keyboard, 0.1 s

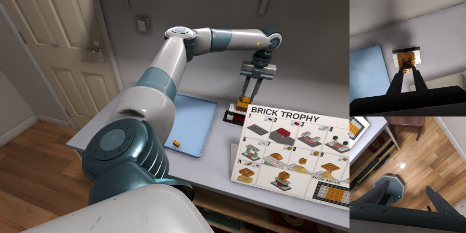R 463 342 -197, 0 100 0, 38 0 -93, 128. L 348 426 622, 0 100 0, 91 0 -41, 30. Base. Head 68 41. Camera 588, 0 66 75, 100 0 0

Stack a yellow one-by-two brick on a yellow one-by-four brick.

L> f2 x30
